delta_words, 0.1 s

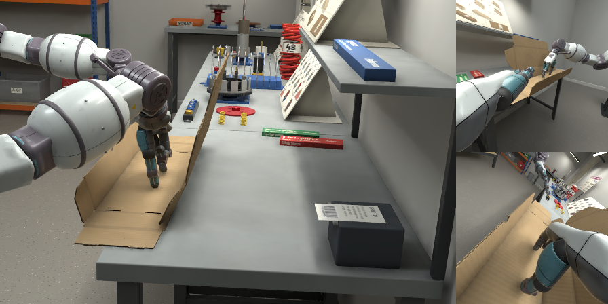R -144 459 1334, 13 99 -1, 8 0 100, 54, tips 20 6 153, 20 108 154, 9 54 91. L -300 433 1737, -18 75 -64, -78 29 56, 35, tips 72 -128 92, 38 -177 120, 6 -189 126. Base. Camera 1221, 1 29 96, 100 -4 0

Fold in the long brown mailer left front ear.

R down 17 near 2 tipleft 1 close 3t502502501i502499501m500500500 L right 7 up 3 near 11 tipnear 8 ccw 8 tipleft 8t500500501i500500500m499501501 B500500500
